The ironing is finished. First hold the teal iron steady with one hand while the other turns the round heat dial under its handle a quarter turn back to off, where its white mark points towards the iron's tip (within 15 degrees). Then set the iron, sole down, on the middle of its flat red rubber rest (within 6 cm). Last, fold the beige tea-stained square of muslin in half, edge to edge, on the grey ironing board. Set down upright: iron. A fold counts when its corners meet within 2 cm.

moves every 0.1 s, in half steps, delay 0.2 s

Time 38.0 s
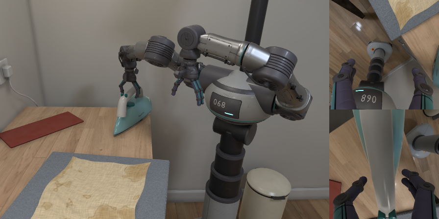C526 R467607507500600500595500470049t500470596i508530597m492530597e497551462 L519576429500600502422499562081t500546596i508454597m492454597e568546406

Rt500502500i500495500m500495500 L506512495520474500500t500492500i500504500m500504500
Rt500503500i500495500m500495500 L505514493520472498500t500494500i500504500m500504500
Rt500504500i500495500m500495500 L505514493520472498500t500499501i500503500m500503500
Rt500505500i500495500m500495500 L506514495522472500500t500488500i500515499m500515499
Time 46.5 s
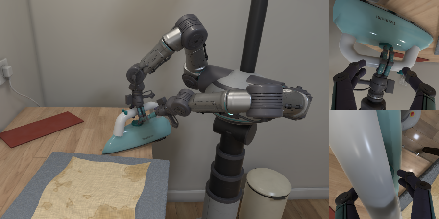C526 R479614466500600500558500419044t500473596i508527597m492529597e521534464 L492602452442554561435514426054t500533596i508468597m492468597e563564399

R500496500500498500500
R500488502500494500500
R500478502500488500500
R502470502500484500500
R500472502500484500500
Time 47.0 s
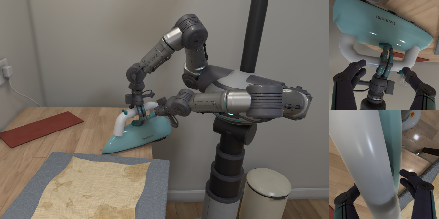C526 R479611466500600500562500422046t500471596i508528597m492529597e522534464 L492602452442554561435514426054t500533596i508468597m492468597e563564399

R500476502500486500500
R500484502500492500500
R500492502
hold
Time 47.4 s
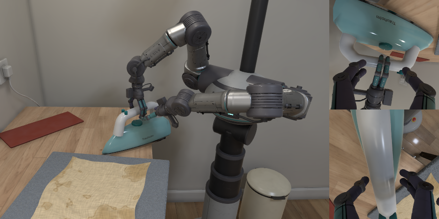C526 R479606466500600500569500428046t500471596i508528597m492529597e525532466 L492602452442554561435514426054t500533596i508468597m492468597e563564399

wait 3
R500500498
hold
R500500500
hold
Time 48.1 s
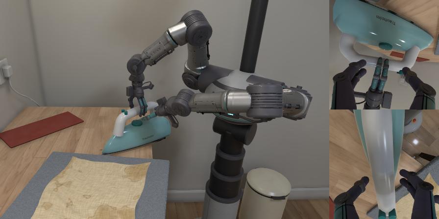C526 R479606466500600500569500428046t500471596i508528597m492529597e525532466 L492602452442554561435514426054t500533596i508468597m492468597e563564399

hold
Rt500504500i500497500m500496500
Rt500505500i500495500m500495500
Rt500505500m500495500
Rt500505500i500495500m500495500
Rt500505500i500495500m500495500
Rt500505500i500495500m500495500
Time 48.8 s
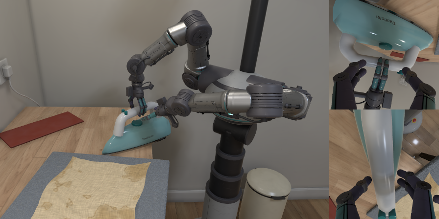C526 R479606466500600500569500428036t500477596i508524597m492524597e525532466 L492602452442554561435514426054t500533596i508468597m492468597e563564399

Rt500505500i500495500m500495500
Rt500505500i500495500m500495500
Rt500499500i500495500m500495500
Rt500502500i500499500m500499500
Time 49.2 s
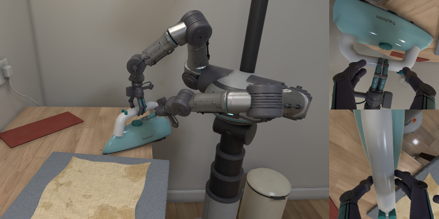C526 R479606466500600500569500428027t500480596i508518597m492518597e525532466 L492602452442554561435514426054t500533596i508468597m492468597e563564399

Rt500515495i500489497m500490497
Rt500528486i500480492m500480492
Rt500533478i500474487m500474487
Rt500531479
Rt500531479i500473487m500473487
hold
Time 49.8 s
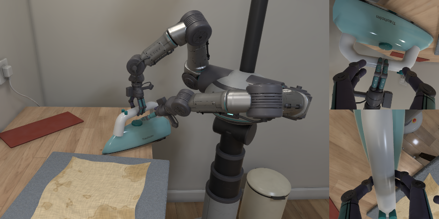C526 R479607466500600500569500428022t500483595i508517597m492517596e525532466 L492602452442555561435514426054t500533596i508468597m492468597e563564399

hold
L495510507504502504500
L485522513509504509500
L478532520513506513500
L474540525517506514500
L473540529517508514500
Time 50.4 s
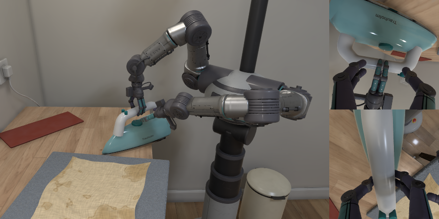C526 R479607466500600500569500428022t500483595i508516597m492517596e525532466 L490605455441549564432514428054t500533596i508468597m492468597e560573399

L472534527513510513500
L474528525511510511500
L476522522509510507500
L480516520504508504500
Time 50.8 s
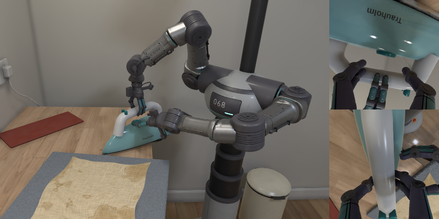C526 R479607466500600500569500428022t500483595i508516597m492517596e525532466 L484613461442535573426516434054t500533596i508468597m492468597e557593404

L484510518502506502500
L489508511
L493508507500502500500
hold
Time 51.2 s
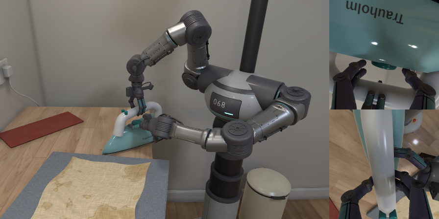C526 R479606466500600500570500428022t500483595i508516597m492517596e525532466 L479616465445531578422515439053t500533596i508468597m492468597e554598410

hold
L500506504
Lt500503501
Lt500500501i500501500m500501500
Lt500496500i500505500m500505500
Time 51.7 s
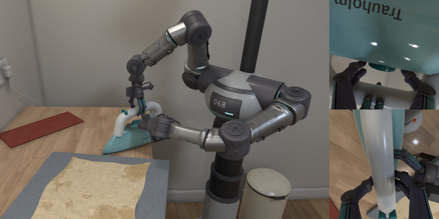C526 R479607466500600500570500428022t500483595i508516597m492517596e525532466 L479616465445530578422514439052t500532596i508468597m492468597e554599411

Lt500491500i500508500m500508500
Lt500489500i500511500m500511500
Lt500489500i500511500m500511500
Li500499500m500512500
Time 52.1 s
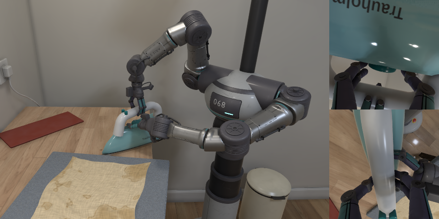C526 R479607466500600500570500428022t500483595i508516597m492517596e525532466 L478617465445530578422514439046t500531596i508473597m492473597e553599412

Lt500490499m500511499
Lt500488499m500506499
Lt500488499m500505499
Lt500487499m500503500
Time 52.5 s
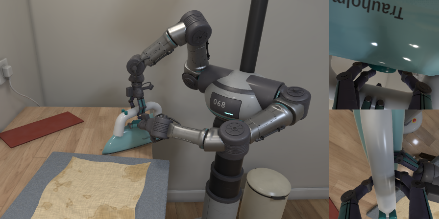C526 R479607466500600500570500428022t500483595i508516597m492517596e525532466 L478617466445530578422514439035t500526597i508472597m492486597e553599412

Lt500491497i500508499m500507498
Lt500477489i500521495m500517492
Lt500467477i500532489m500525485
Lt500466474i500534486m500521485
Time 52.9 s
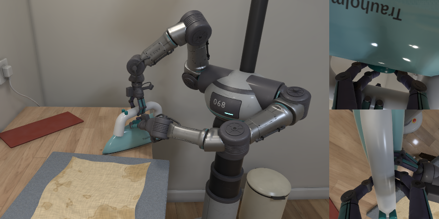C526 R479607466500600500570500428022t500483595i508516597m492517596e525532466 L478617466445530578422515439025t500519596i508473597m492492595e553599412

Li500536485m500513492
Lt500468476i500538484m500503500
Lt500469477m500500502
Lm500500501
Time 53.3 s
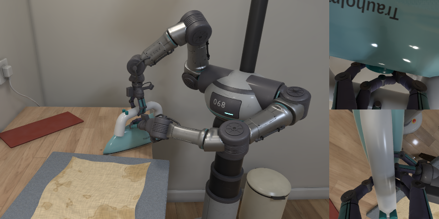C526 R479607466500600500570500428022t500483595i508516597m492517597e525532466 L478617465445530578422515439011t500515594i508472597m492513584e553599412

Lt500469478
hold
Le504512500
Le506522503
Rt500530481i500473486m500473486 Le507526507
Le507528511
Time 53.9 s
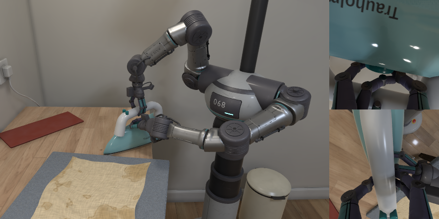C526 R479607466500600500570500428022t500483595i508517597m492517597e525532466 L478617465445530578422516439011t500515594i508472597m492513584e554601412

L504502502500498500500e507526509
L504502502498492500500e508514497
L504502500498484498500
L504502500498474498500
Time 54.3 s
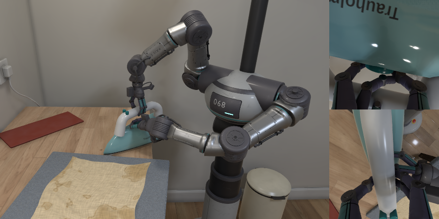C526 R479607466501600500570500428022t500483595i508517597m492517597e525532466 L478617465443531576424515437011t500515594i508472597m492513584e555606414

L504504502500468500500
L506504503500470500500e506476475
L509502505500474500500t500471479i500540483m500501500
L509502507500472500500
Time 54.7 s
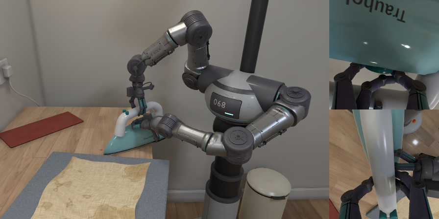C526 R479607466500600500570500428022t500483595i508516597m492517597e525532466 L478617465430531564437515424011t500514594i508471596m492513585e556601408

L507502507502468500500
L507502505502466500500
L505502506500466500500
L505502506500466500500
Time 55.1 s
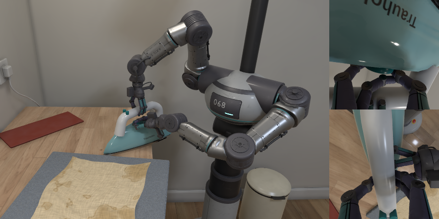C526 R480607466500600500570500428022t500483595i508516597m492517597e525532466 L479617465416531545458516411011t500514594i508471596m492513585e560614414

L505502506500468500500
L505502506500474500500
L505502506500480500500
hold
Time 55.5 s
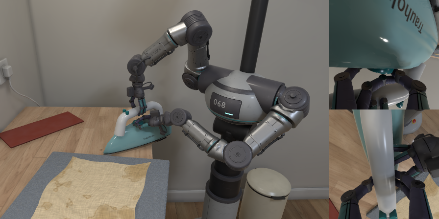C526 R479607467500600500570500428022t500483595i508516597m492517596e525532466 L479617465408531524480516403011t500514594i508471596m492513585e561621423

L504502504500496500500
hold
hold
Lt500475486i500533489
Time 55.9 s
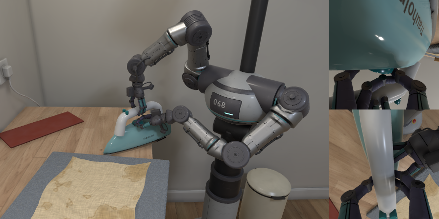C526 R479607467500600500570500428022t500483595i508516597m492517596e525532466 L479617465407531519486516402011t500514594i508471596m492513585e561622425

Lt500490496i500514498
Lt500501500i500500501m500499500
Li500499500
L502502502
Lt500500499i500499500m500498501
Lt500501500i500497500m500495502
Lt500506500i500494500m500487506
Lt500512501i500491500m500476510
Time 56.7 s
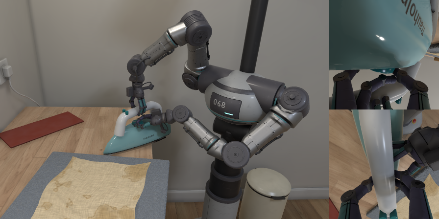C526 R479607467500600500570500428022t500483595i508516597m492517596e525532466 L479617465407531519485515402016t500517595i508469597m492511585e561622425

R498496496500500500500 Lt500518501i500489500m500469510
Lt500522500i500491500m500468506
Lt500522499m500476502
R500498500 Lt500521498i500499499
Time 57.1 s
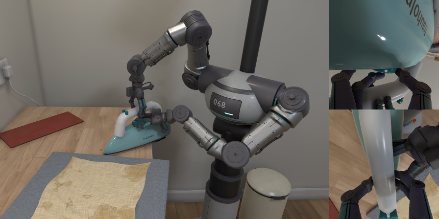C526 R479607466500600500570500429022t500483595i508516597m492517596e525532466 L480617466407531519485515402040t500524595i508459597m492487596e561622426

Lt500505500i500502500m500493500
L502498502500502502500t500494501
L502496500500510502500t500491502i500501500m500498500
L500496500500520500500t500493501
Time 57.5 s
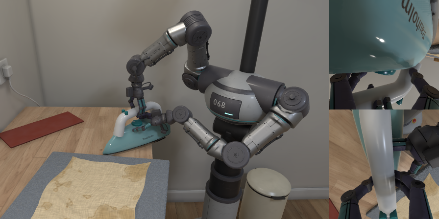C526 R479607466500600500570500428022t500483595i508516597m492517596e525532466 L480617465407531520485515402067t500541595i508457597m492468597e562622425

L500498502500530500500
L500498502500536500500i500501500
L498500500500536500500i500502500
L498502500500536500500t500496500i500503500
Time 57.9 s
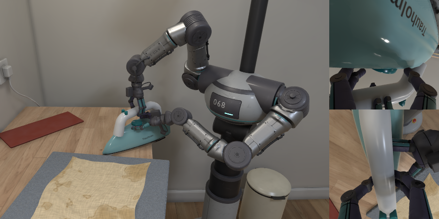C526 R479607466500600500570500428022t500482595i508515596m492516596e524532466 L480617466413531538465515408064t500537596i508458597m492467597e561617417

L498502502502534498500t500495500i500503500
Rt500533480i500476487m500476488 L498504504502532498500t500494501i500503500e477418466
L496506502502528498500t500493501i500503500e476416478
Ri500478488m500478489 L494506499500524498500t500491502i500503500e488462497
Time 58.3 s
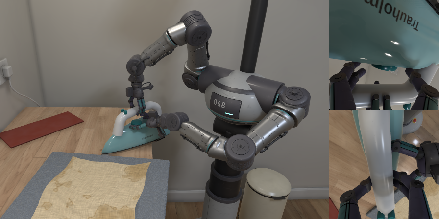C526 R479607466500600500570500428022t500481596i508514596m492514596e524532466 L480616466423531556446515418064t500539595i508460597m492467597e557603408

L494506503500522498500t500492501i500503500
L500506504502524498500t500495501i500503500
L500506504502526498500t500497501i500503500
L500506502502526498500
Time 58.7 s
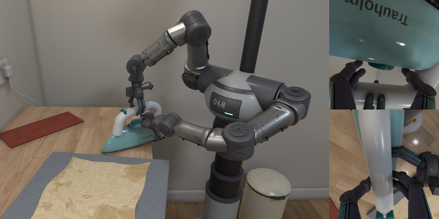C526 R479607466500600500570500428022t500480596i508513596m492513596e524532466 L479616465435531569431514429054t500531596i508464597m492467597e556601409

L500506502502520498500t500500501
Lt500501500i500501500
Lt500503500
L502506504502502498500
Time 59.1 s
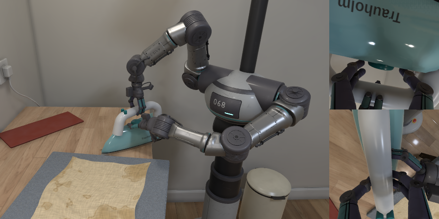C526 R479607467500600500570500428022t500480596i508513596m492513596e524532466 L478616465444531577423515438051t500529597i508466597m492467597e555604413

Lt500505500
Lt500503500i500501500m500501500
Lt500499500i500505500m500505500
Lt500495500i500508500m500508500
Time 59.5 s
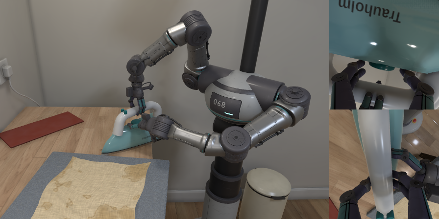C526 R479607466500600500570500428022t500480596i508513596m492513596e524532466 L479616465445530578422515439052t500530596i508467597m492467597e555605413

Lt500492500i500510500m500510500
Lt500491500i500511500m500511500
Lt500491500i500500501m500512500
Lt500490500i500499500m500512500
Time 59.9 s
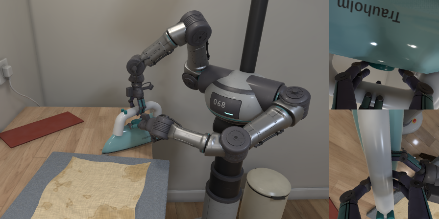C526 R479607466500600500570500428022t500480596i508513596m492514596e524532466 L479617465445530578422515439037t500524596i508474597m492478597e555605413

Lt500489500m500507500
Rt500535478 Lt500498500m500505500
Lt500490496i500509499m500507498
Lt500475487i500523495m500517492
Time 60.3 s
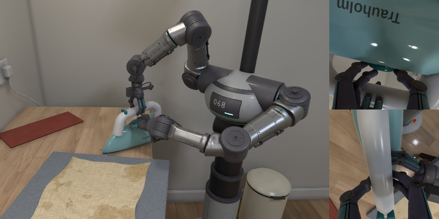C526 R479607466500600500570500428022t500480596i508513596m492514596e525532466 L478617465445530578422515439028t500519597i508471597m492487597e555605414

Lt500465474i500532489m500525484
Lt500466474i500533488m500521486
Lt500467475i500536486m500512493
Lt500469477i500538484m500502501
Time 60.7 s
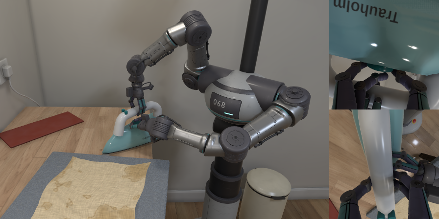C526 R479607466501600501570500428022t500482596i508515596m492515596e525532466 L478617465445530578422516439012t500514594i508471597m492509585e555605414

Lt500470478i500539484
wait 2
L505502506498496500500
L505502506498490500500
L504502504498480500500
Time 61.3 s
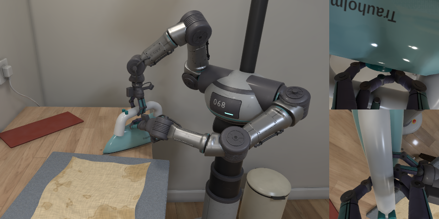C526 R479607467501600501570500428022t500482596i508515596m492515596e525532466 L478617465444530577423516438011t500513594i508471597m492511585e555605413

Rt500533479 L505502506500472500500e501458470
L509504509500476500500e502476480
L509502507500480500500t500471480e510520497
L507502505500480498500
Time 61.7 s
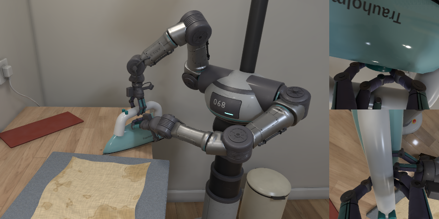C526 R479607467501600501570500428022t500482596i508515596m492515596e525532466 L478617465432531567434515426011t500513594i508470597m492511586e556600408

L507502507500478500500
L505502508500474500500
L505502506500468500500
L505502506500466500500
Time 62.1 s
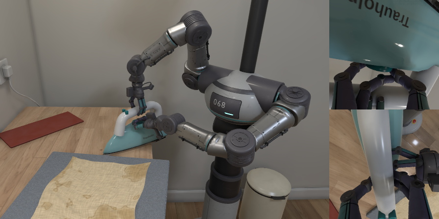C526 R479607467501600501570500428022t500482596i508514596m492515596e525532466 L479617465422531555447516417012t500513594i508471597m492511586e559609411

L505502506500466500500
L505502506500466500500
L503502506500468500500
L503502506500476500500
